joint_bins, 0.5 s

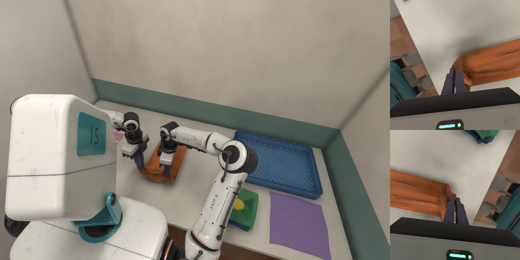R joints 133 14 -125 99 -44 66 143, 404 -42 121, -7 6 -100, -99 -13 6, 5. L joints 133 23 -126 104 -47 68 142, 403 90 121, -7 -6 -100, 99 -13 -6, 4. Torso joints 241. Base. Camera -67 -245 887, 71 14 -69, 25 -96 7

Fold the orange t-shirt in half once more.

107 113 129 60 138 164 102 3 108 111 131 60 140 162 101 2 128 128 128 128
